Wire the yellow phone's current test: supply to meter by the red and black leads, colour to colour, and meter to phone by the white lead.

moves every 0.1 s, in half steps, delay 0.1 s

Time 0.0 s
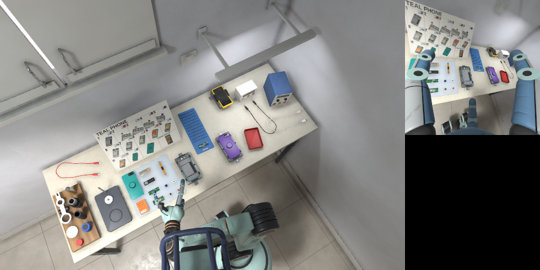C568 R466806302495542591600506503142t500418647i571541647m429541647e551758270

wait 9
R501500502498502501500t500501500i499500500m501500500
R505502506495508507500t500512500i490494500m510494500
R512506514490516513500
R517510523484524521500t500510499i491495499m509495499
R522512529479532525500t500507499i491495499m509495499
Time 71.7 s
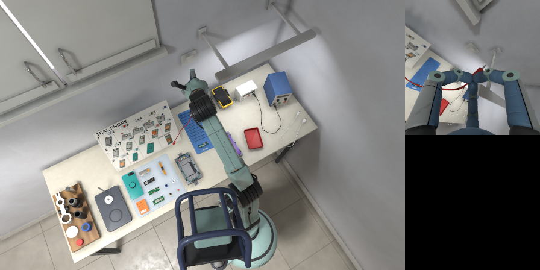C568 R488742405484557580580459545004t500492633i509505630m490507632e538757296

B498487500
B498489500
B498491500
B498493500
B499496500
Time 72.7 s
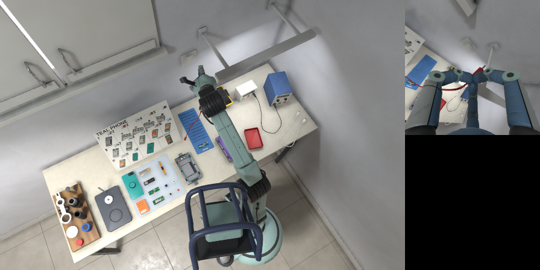C568 R495742409484557580580459545004t500492633i509505630m490507632e545757300

hold
hold
hold
hold
hold
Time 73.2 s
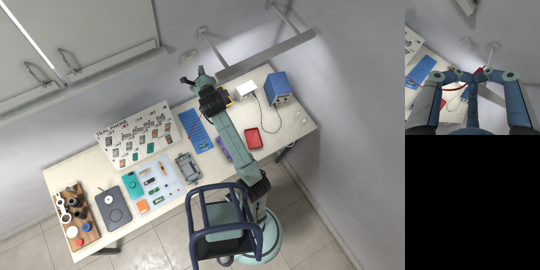C568 R495742409484557580580459545004t500492633i509505630m490507632e545757300

hold
hold
hold
hold
hold
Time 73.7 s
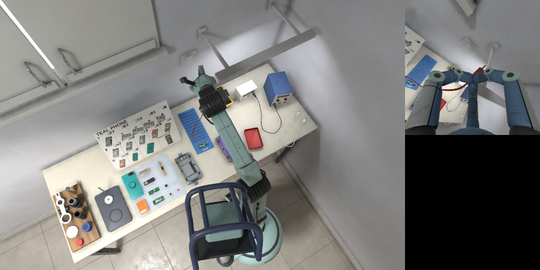C568 R495742409484557580580459545004t500492633i509505630m490507632e545757300

hold
hold
hold
hold
hold
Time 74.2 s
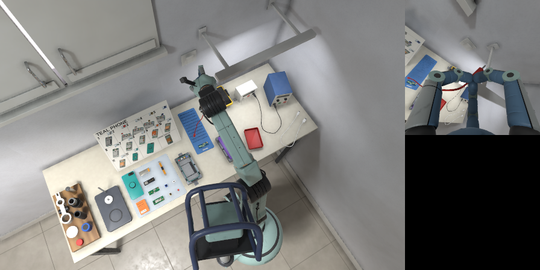C568 R495742409484557580580459545004t500492633i509505630m490507632e545757300

hold
hold
hold
hold
hold
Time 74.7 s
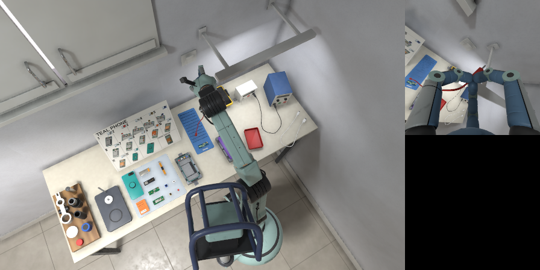C568 R495742409484557580580459545004t500492633i509505630m490507632e545757300

hold
hold
hold
hold
hold
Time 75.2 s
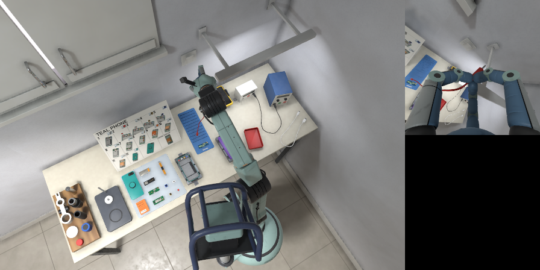C568 R495742409484557580580459545004t500492633i509505630m490507632e545757300

hold
hold
hold
hold
hold
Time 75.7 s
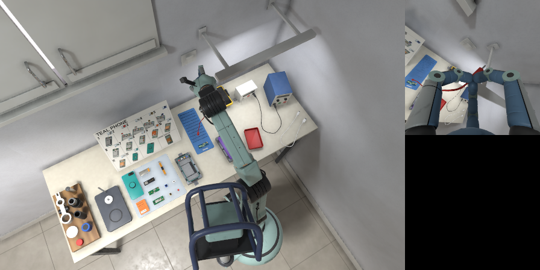C568 R495742409484557580580459545004t500492633i509505630m490507632e545757300

hold
hold
hold
hold
hold
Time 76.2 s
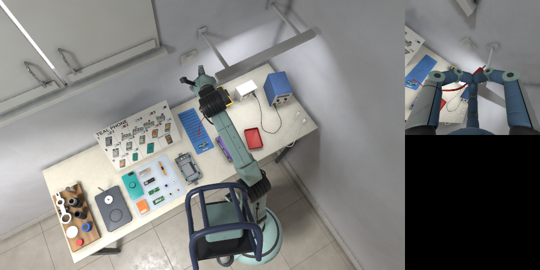C568 R495742409484557580580459545004t500492633i509505630m490507632e545757300

hold
hold
hold
hold
hold
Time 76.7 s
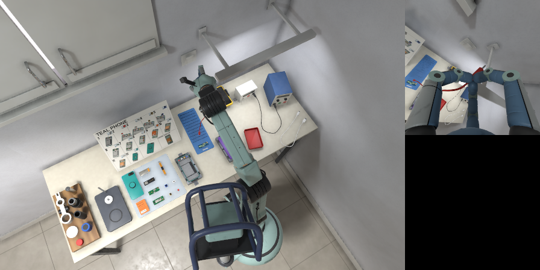C568 R495742409484557580580459545004t500492633i509505630m490507632e545757300

hold
hold
hold
hold
hold
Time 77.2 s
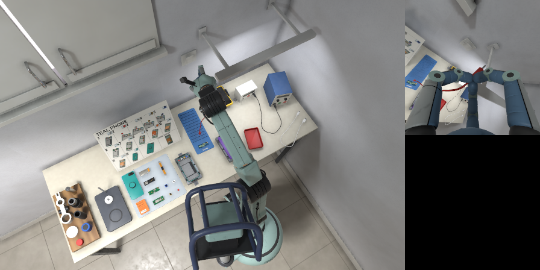C568 R495742409484557580580459545004t500492633i509505630m490507632e545757300

hold
R491518511497502500500
R481538521497506500500
R475552532496508501500
R473558533496508501500
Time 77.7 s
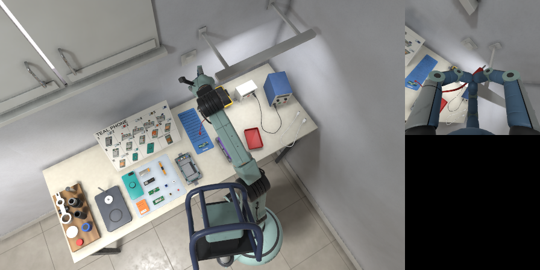C568 R493746411486558580581460544004t500492633i509505630m490507632e544757301

R472560535497508500500
R469562534496510498500
R470564536497510500500
R472568535499508498500
R476572533499506498500
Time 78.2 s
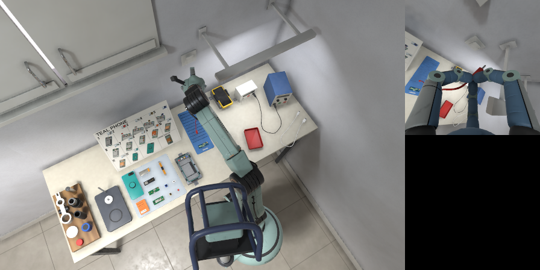C568 R485762420493561579584461538004t500492633i509505630m490507632e539759307

R480576532499504498500
R486582530497502497500
R492586528497500497500
R502592521496498498500
R511600517496496498500
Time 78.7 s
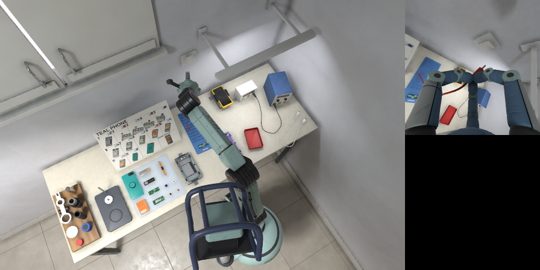C568 R481784429497563578584460536004t500492633i509505630m490507632e536761312

R524602513497494500500
R536598512497494500500t500503498i499500500m504497498
R547592510499494498500t500504498
R557590512503496497500
R566584513506498498500t500503498m503497498
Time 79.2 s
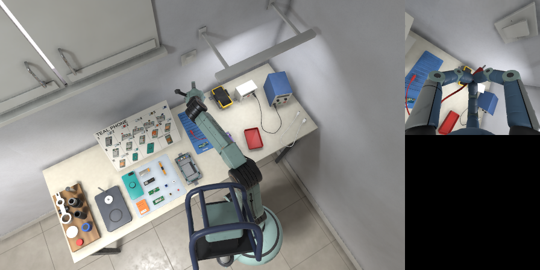C568 R489810432494565576582460540004t500492633i509505630m490507633e539760310

R574578513506498498500t500503498
R580570514506498498500
R583566514506498498500
R584564516503498497500
R587562516502498499500
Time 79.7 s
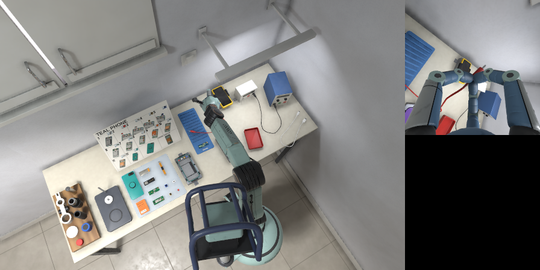C568 R509831436493560580580456540004t500493633i509505630m491507633e542760310

R591560515501496510500
R594558512499496517500
R596554511498500513500
R596550511495500507500
R597548510492500506500
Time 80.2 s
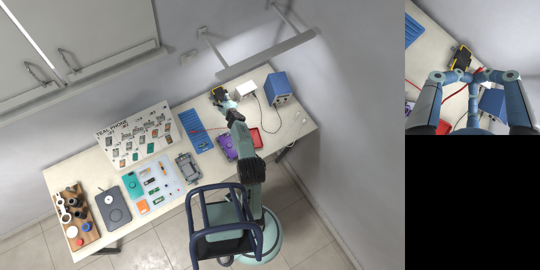C568 R534847439486560579583463542004t500493633i509505630m491507633e544761316

R599546505491498511500
R599542503489496515500
R602540500487496516500
R605538497487498516500
R604536496487498516500
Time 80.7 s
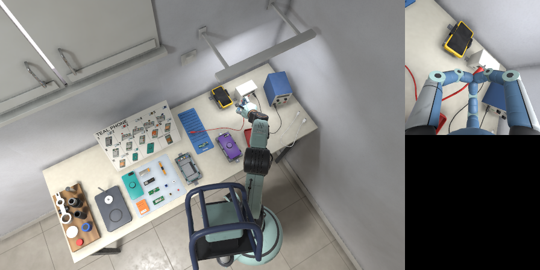C568 R560859440477565573585477547003t500493633i509505630m491507633e553765328

R604534496486496517500
R604534496486496517500
R604534496484496516500
R601532498486496514500
R597534500489496512500
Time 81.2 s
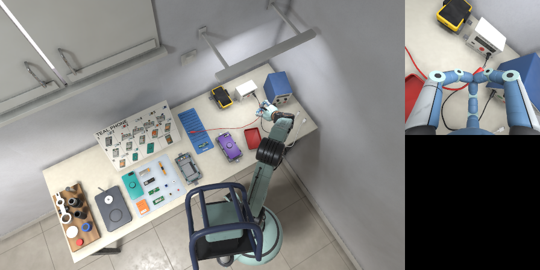C568 R588869439464569563586498552003t500493633i509505630m491507633e570774340

R596536502491496508500
R592536506494496505500
R587534507495498504500
R586536509497498503500
R583536511
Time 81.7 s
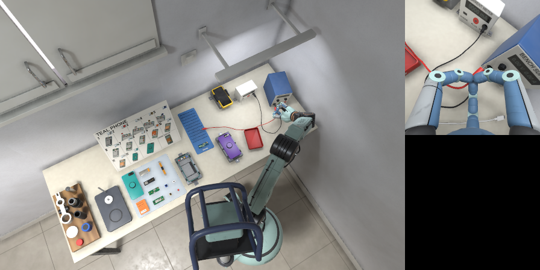C568 R613878439456570556583509555003t500493633i509505630m490507633e589788349

R577536514502500499500
R570536514
R547530521503500497500
R523524527
R506518529
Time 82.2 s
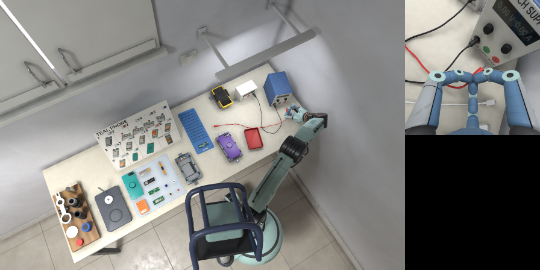C568 R632888443455570555583509556003t500493633i509505630m490507633e603804353

R498514525
R497508515
hold
hold
R500500500
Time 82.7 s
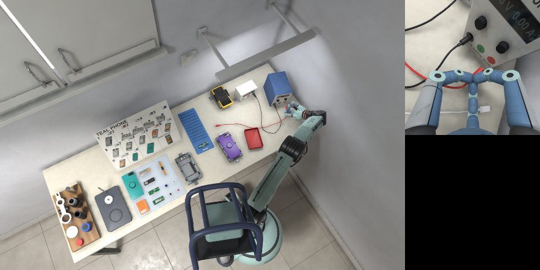C568 R633891448456570556583508556003t500493633i509505630m491507633e605810356

hold
hold
R498498510
R497496518
R497498521498502501500
R497498515
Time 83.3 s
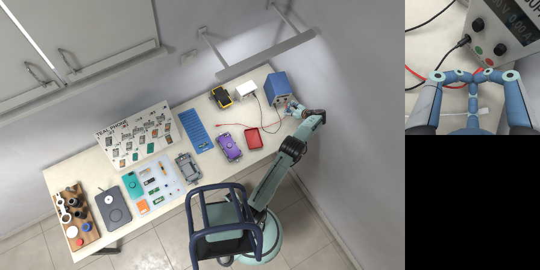C568 R632891450456570556583508556003t500493633i509505630m491507633e605811356

R499500511
R501504507
R501508504
R500506503
R498502507
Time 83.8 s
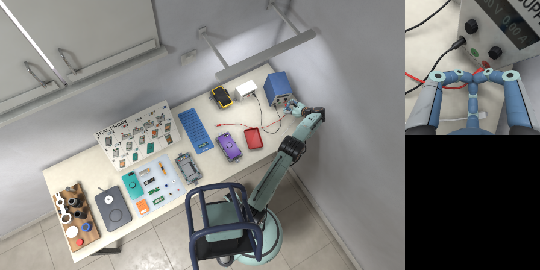C568 R632891453456570556583509555003t500493633i509505630m491507633e605814358

R498498510
hold
hold
hold
hold
hold
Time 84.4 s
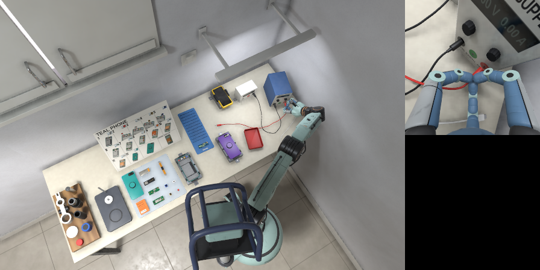C568 R632891454456570556583509555003t500493633i509505630m490507633e605815358

R498500501508506501500
R498500501518510503500
R498500501521512503500t500504498i499499500m504497497
R500502503519512504500t500503498i500499500
R500502503521510503500m503497498
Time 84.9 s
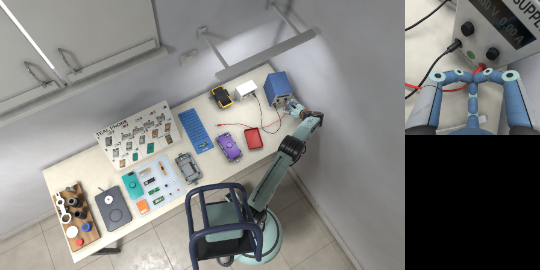C568 R632891454459562567587504549003t500493633i508505630m491507633e604811357

R498502501522510505500
R498502501522512505500
R498502504519512504500
R498500507
R498500510
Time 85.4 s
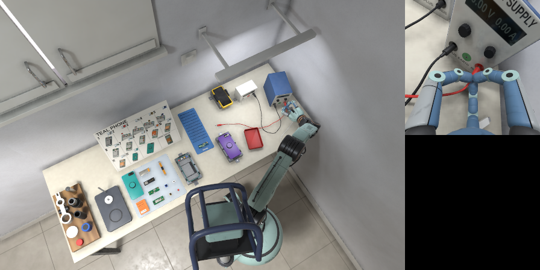C568 R632891455465547581592499540003t500492633i508505631m490507633e603809356

R498500513502500499500
R496500514t500504498
R496500514i499500500m504496497
R496502514m505496497
R496502511t500505497i498499499m505495496
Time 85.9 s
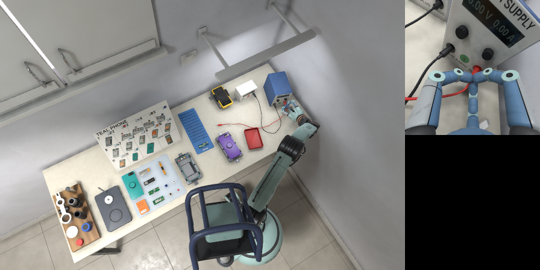C568 R632891456465546582592498540004t500492633i508505631m490507633e603809357

Rt500505498
hold
Rm505495497
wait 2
R498502504
R498502501
R499502498
R499502496
